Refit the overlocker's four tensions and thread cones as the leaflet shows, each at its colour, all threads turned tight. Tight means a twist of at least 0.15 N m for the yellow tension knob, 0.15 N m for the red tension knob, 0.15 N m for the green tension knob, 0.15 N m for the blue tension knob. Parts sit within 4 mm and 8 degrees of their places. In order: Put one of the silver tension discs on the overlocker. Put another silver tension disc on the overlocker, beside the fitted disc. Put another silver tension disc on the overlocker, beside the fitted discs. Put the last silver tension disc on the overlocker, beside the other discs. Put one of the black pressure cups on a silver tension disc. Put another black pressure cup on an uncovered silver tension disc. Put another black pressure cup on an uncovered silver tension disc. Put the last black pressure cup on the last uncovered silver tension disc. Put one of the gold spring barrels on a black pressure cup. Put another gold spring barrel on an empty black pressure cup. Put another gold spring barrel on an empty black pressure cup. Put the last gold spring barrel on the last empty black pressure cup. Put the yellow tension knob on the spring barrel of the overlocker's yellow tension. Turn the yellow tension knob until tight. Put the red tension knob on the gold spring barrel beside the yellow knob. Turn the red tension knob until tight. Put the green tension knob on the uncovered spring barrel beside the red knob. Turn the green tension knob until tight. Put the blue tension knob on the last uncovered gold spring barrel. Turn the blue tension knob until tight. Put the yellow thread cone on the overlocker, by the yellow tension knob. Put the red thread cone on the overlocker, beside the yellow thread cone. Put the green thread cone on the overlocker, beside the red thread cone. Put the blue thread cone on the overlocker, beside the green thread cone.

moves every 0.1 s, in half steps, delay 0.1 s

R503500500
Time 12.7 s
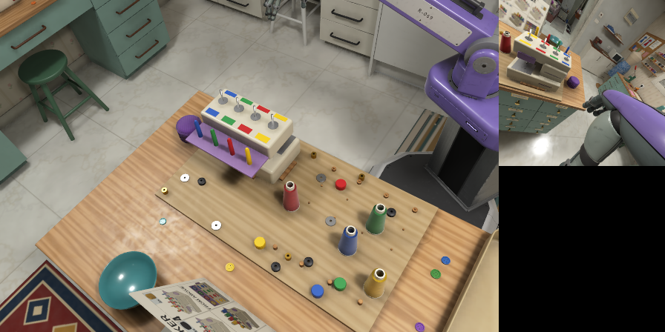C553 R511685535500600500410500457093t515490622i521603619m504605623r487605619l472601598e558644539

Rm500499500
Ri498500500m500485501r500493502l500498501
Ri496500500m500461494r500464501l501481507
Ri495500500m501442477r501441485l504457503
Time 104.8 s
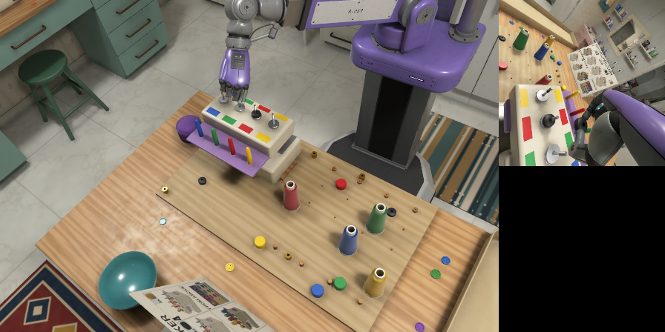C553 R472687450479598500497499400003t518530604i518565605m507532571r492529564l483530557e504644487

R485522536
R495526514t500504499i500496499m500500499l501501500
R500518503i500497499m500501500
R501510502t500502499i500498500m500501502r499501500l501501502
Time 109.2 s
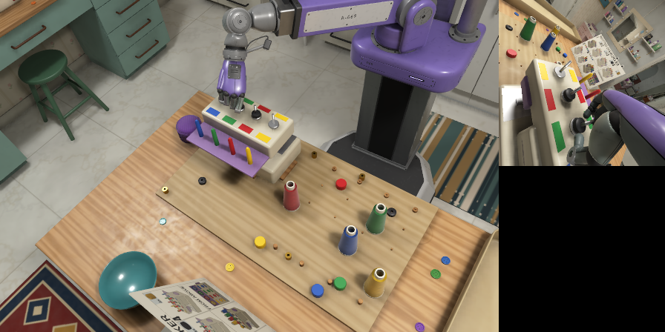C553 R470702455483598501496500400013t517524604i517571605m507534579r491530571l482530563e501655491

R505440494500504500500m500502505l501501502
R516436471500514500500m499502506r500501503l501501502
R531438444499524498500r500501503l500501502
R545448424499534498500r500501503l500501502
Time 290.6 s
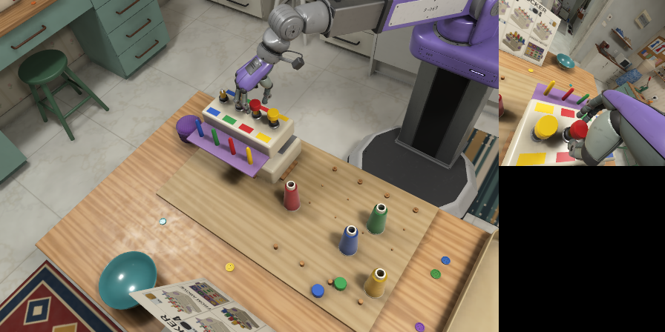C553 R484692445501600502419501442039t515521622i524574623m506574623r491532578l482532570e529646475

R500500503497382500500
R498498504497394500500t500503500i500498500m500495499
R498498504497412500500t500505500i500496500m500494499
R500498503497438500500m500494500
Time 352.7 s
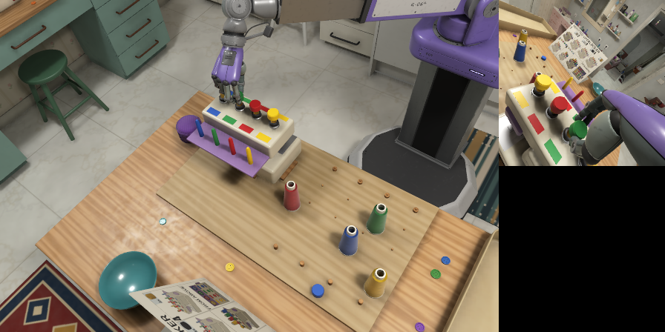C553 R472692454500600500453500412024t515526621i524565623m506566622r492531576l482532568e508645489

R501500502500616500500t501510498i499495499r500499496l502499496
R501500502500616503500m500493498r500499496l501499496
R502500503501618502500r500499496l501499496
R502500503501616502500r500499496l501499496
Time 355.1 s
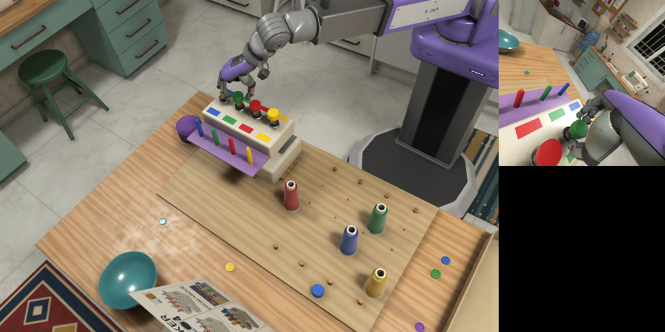C553 R472693454501600501400501496038t515521622i524574623m507574623r491531577l482531568e524646471

R501498504498382501500
R501500504497382502500l500501502
R500498503496382501500
R500498503497386500500t500501500i500499500m500498500
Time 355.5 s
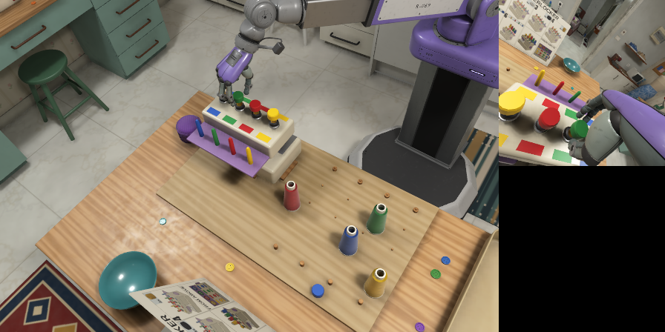C553 R472692454500600501433501426038t515521622i524574623m507574623r491531578l482532570e514646486

R500498503497400500500t500505500i500496500m500495500
R500500503497422500500m500495500
R501500504497454500500t500504500i500496500m500495500
R501500502499480498500t500501500i500496500m500495500
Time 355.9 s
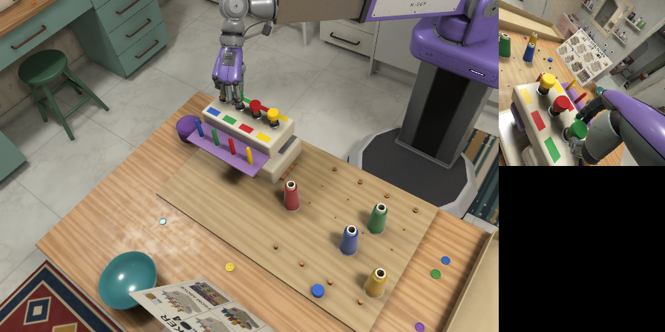C553 R472692454499600500481500402030t515525622i524570623m506569623r491531578l482532570e501645490

R501500502t500499500i500496500m500495500
Ri500496500m500499500
Ri500496500
R502500503500514500500i500496500
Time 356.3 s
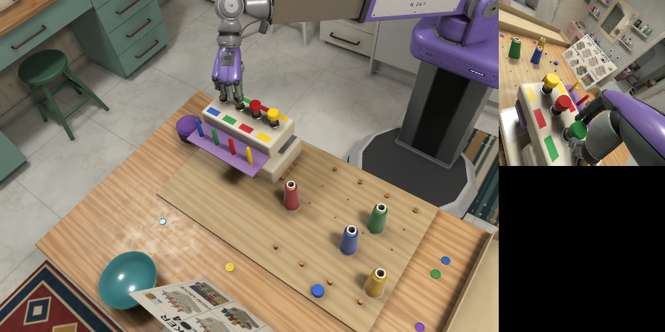C553 R472692454500600500484500401028t515524622i524566623m507568623r491531578l482532570e500645490

R502500503500538500500t500503500i499499500m500496499
R501500502500570500500t501508498i499497499m500494498r500499497l501500499
R501502502500596500500t501512497i498495499m499492498r500499496l501499496
R501500502500610503500t501512497l502499496
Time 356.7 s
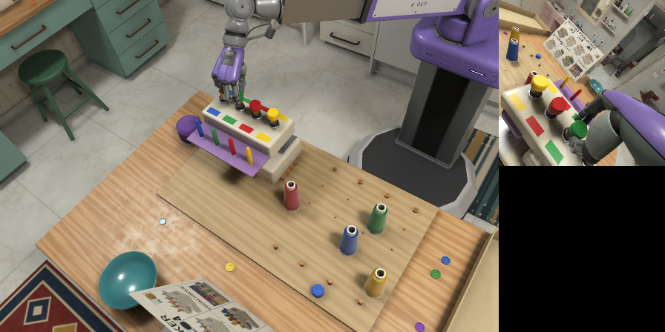C553 R472692454501600500445501417025t515526622i524566623m507566623r491531577l482532568e510645488

R501500502500616503500t501512497i499494499m499492498r500499496l502499496
R501500502501618502500i499493498r500499496l502500496
R501500502501618502500m500492497r500499496l501499496
R501500502501618502500r500499496l501499496
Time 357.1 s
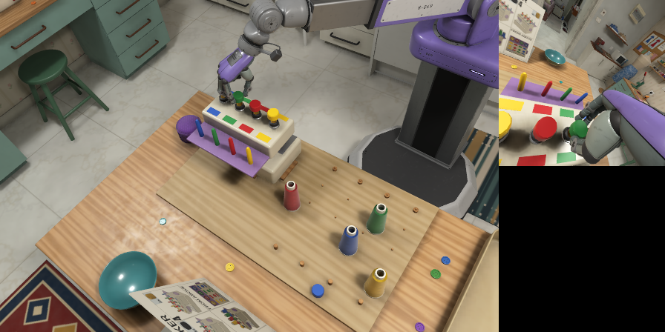C553 R472692454501600499402501482024t515527622i524566623m506566623r491530572l484531563e523646475

R502500503501616502500r500499496l500499496
R502498503501618502500
R502498503503618500500r500499496l500500498
R501498502503618500500r500500496l500501498
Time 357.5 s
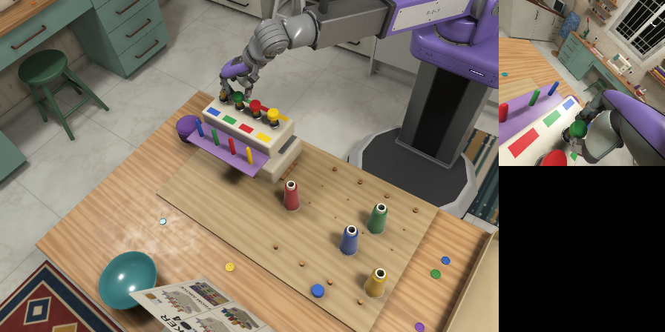C553 R472692454500600498419501559024t515527622i524566623m506566623r492529569l483530559e521645456

R501498502502618499500
R503498500502610499500t500506499i500497500m500496499r500500499
R503498500503590498500t500501500i500501500m500501500r500500502l500500501
R504498502503562498500t500499500
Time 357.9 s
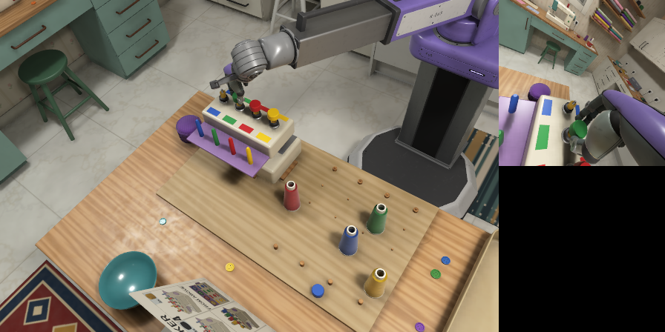C553 R472692454499600499479501598026t515526622i524567623m506567623r492529567l483531557e506644444

R501498502502530499500
R501500502500494500500t500499500i500501500m500501500l500499501
R501502502499462498500
R503502500499430498500t501495500i500505500m500506500r500500501l500500501
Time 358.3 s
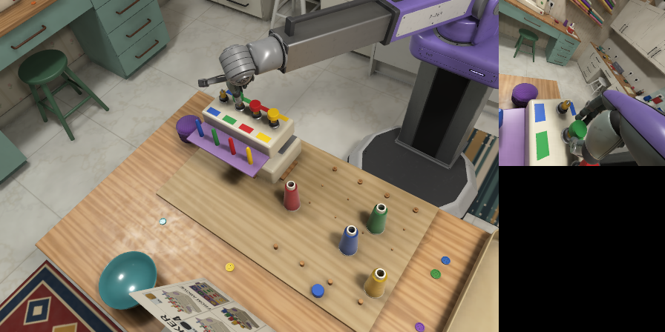C553 R472692454500600500481500598029t515524622i524568623m506568623r492529569l483530559e505644443

R501500502500404500500t500496500i500505500m500506500r500501503l500501506
R501500502501388502500t500497500i500505500l500501505
R501500502501384502500r500501503
R503500500498384501500r500501503l499501507
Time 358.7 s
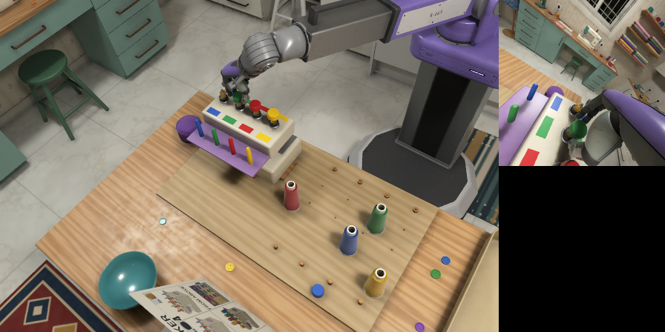C553 R472692454501600500422500562038t515521622i524573623m506574623r492530572l483531563e520645454

R502500503498382501500r500501503
R502500503498382501500r500501503l500501506
R502500503497382502500r500501503
R501500502497382502500l500501502
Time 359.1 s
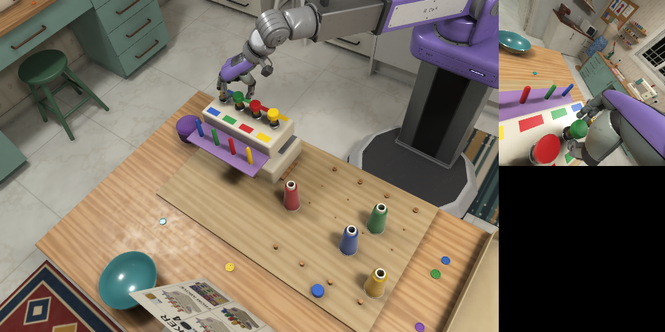C553 R472693454501600501401501486038t515521622i524574623m506574623r492531577l482532569e524646473

R501498504497382502500
R500498503497382500500
R500498503497382500500
R500500503497392500500t500504500i500497500m500495500
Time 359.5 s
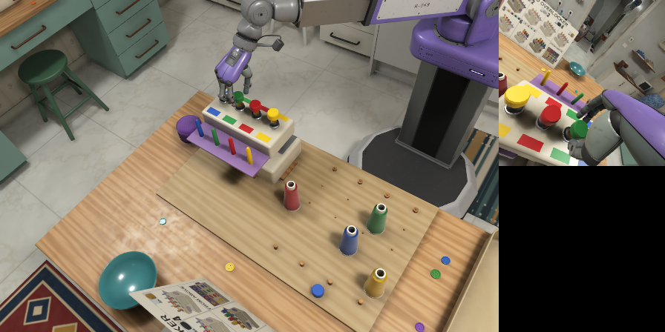C553 R472692454500600501442501419038t515521622i524574623m506574623r492531578l481532570e512645487

R501500504497410500500t500505500i500495500m500494500
R501500504497438500500t500505500m500494500
R501500502499470498500t500505500i500495500m500494500
R501500502t500504500i500495500m500494500
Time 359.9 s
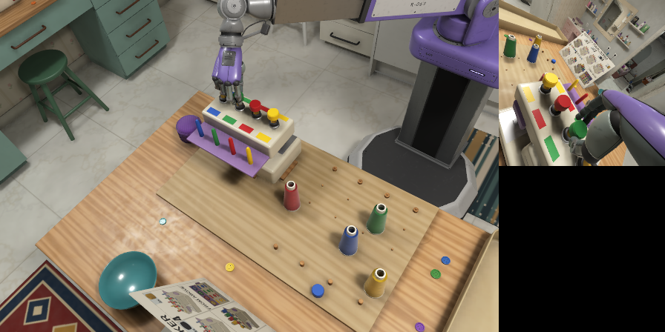C553 R472692454499600500483500401028t515525622i524569623m506568623r492531578l481532570e500645490

Rt500499500i500495500m500499499
R501500502499500498500i500495500
Rt500503499i500499500m500496499
R502500503500504500500t500509498i499498500m500493499r500499498l501500499
